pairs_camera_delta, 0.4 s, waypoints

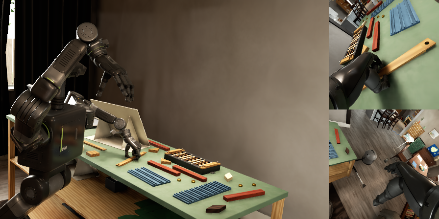R -170 -47 1273, -7 98 19, 95 13 -29, 96, tips 15 -12 123, 21 106 124, 4 106 125, -13 107 122, -28 104 102. L -186 294 2166, -7 98 20, -89 -15 43, 10, tips 17 -29 107, 18 -63 108, 7 -44 68, -10 -40 60, -21 -39 54. Base. Camera 1572, 7 -98 -19

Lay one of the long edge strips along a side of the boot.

R: position x=+0 y=+0 z=+0 thumb thumb_x=+0 thumb_y=+0 thumb_z=+0 | L: position x=+1 y=-20 z=-3 grip=-10 thumb thumb_x=+1 thumb_y=-7 thumb_z=-3 index index_x=+1 index_y=+9 index_z=-4 middle middle_x=+0 middle_y=+0 middle_z=-4 ring ring_x=+0 ring_y=-1 ring_z=-2 little little_x=+0 little_y=-1 little_z=-2 | base forward=+0 left=+0 turn_left=+0.0
